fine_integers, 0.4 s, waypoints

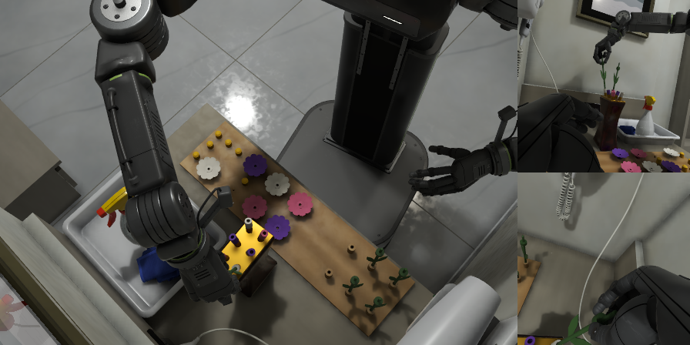R 586 18 1076, -27 -10 -96, 55 80 -24, 8, tips 14 33 103, 19 53 105, 3 53 103, -8 34 56, -18 33 50. L 196 201 925, 15 -87 -47, -91 6 -40, 81, tips 13 11 103, 17 -89 104, 3 -90 106, -11 -90 102, -24 -88 86. Base. Camera 687 201 1912, -29 -25 -92, -52 85 -6
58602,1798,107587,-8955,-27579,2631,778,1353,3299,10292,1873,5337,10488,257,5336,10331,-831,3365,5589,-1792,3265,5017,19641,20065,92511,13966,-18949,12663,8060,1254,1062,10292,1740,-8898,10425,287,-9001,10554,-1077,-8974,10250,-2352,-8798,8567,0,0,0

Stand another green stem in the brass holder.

58452,1732,106913,-8933,-27552,2648,0,1346,4088,9984,1891,4957,10377,252,4835,10163,-832,3365,5598,-1817,3266,4960,19641,20077,92509,13966,-18944,12663,8060,1260,1132,10280,1733,-8924,10424,292,-9016,10552,-1072,-8971,10253,-2362,-8788,8591,-22,-19,-1
